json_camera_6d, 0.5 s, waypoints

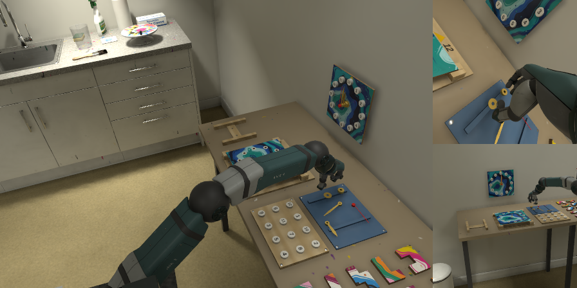R 388 138 1117, 9 79 61, 83 -40 40, 22, tips 17 21 107, 17 72 108, 6 44 74. Base. Camera 872, -9 -79 -61
{"arm": {"position": [0.388, 0.138, 1.117], "rotation": [-0.554, -0.468, 0.688, 0.827, -0.399, 0.395], "gripper": 0.022, "thumb": [0.017, 0.021, 0.107], "index": [0.017, 0.072, 0.108], "middle": [0.006, 0.044, 0.074]}, "base": [0.000, 0.000, 0.000]}

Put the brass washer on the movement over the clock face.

{"arm": {"position": [0.391, 0.185, 1.141], "rotation": [-0.550, -0.469, 0.691, 0.831, -0.396, 0.391], "gripper": 0.022, "thumb": [0.017, 0.022, 0.107], "index": [0.017, 0.072, 0.108], "middle": [0.006, 0.044, 0.075]}, "base": [0.000, 0.000, 0.000]}
